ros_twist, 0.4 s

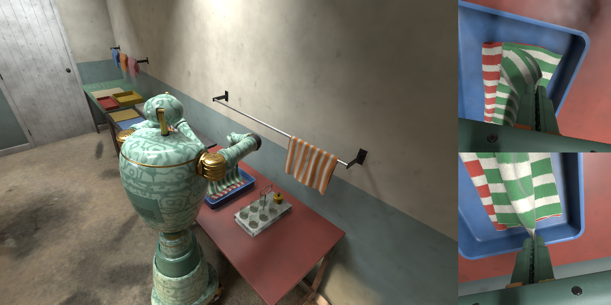R 560 -136 132, 12 -6 -99, 44 90 0, 2. L 343 -17 137, 12 -6 -99, 43 90 0, 2. Base. Camera -661 -631 1084, 76 34 -55, 42 -91 2

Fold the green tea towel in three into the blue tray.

right_twist: {linear: {x: -0.015, y: -0.036, z: 0.032}, angular: {x: 0.00, y: 0.00, z: 0.00}}
right_gripper: {position: 0.006}
left_twist: {linear: {x: -0.017, y: -0.038, z: 0.032}, angular: {x: 0.00, y: 0.00, z: -0.02}}
left_gripper: {position: 0.000}
cmd_vel: {linear: {x: 0.000, y: 0.000}, angular: {z: 0.000}}
